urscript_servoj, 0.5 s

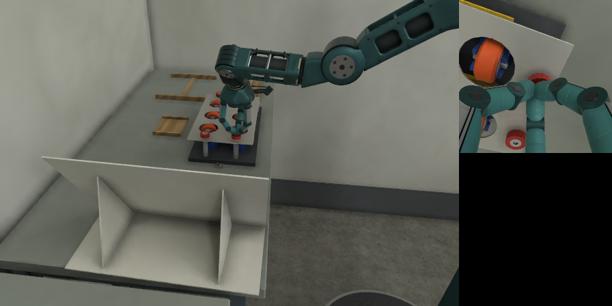R joints -37 46 46 -40 -92 -89, 547 260 112, 1 0 -100, -58 82 0, 0, tips 0 -9 151, 6 3 149, -6 4 149. Torso joints 810. Base. Camera -177 830 632, 67 -50 -55, -60 -80 1
servoj([-0.6432, 0.7972, 0.7952, -0.7011, -1.6024, -1.5581])
rq_move(255)
set_thumb([0.000, -0.009, 0.151])
set_index([0.006, 0.003, 0.149])
set_middle([-0.006, 0.004, 0.149])
set_torso([0.810])
set_base([0.000, 0.000, 0.0000])

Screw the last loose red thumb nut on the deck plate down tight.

servoj([-0.5982, 0.5863, 1.2258, -0.4611, -1.2964, -2.3945])
rq_move(239)
set_thumb([0.000, -0.013, 0.153])
set_index([0.012, 0.006, 0.153])
set_middle([-0.011, 0.007, 0.153])
set_base([0.000, 0.000, 0.0015])
